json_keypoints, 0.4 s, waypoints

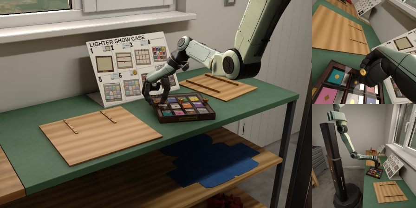R 440 -399 52, 0 0 -100, 100 5 0, 26, tips 19 34 148, 31 79 150, 8 79 150, -13 49 80. Base. Camera 339 965 629, 7 -91 -40, -100 -8 1
{"arm": {"points": [440.2, -398.9, 172.5, 417.2, -400.6, 52.4, 463.4, -398.1, 52.5], "thumb": [18.9, 33.6, 148.4], "index": [30.6, 79.2, 150.3], "middle": [8.1, 78.9, 150.0], "ring": [-13.3, 48.7, 79.7]}, "base": [0.0, 0.0, 0.000]}

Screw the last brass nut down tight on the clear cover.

{"arm": {"points": [440.2, -400.9, 171.4, 422.2, -415.2, 51.4, 458.2, -385.8, 51.5], "thumb": [19.0, 33.5, 148.4], "index": [30.6, 78.6, 149.8], "middle": [8.1, 78.8, 150.0], "ring": [-13.3, 48.7, 79.8]}, "base": [0.1, 0.1, 0.000]}
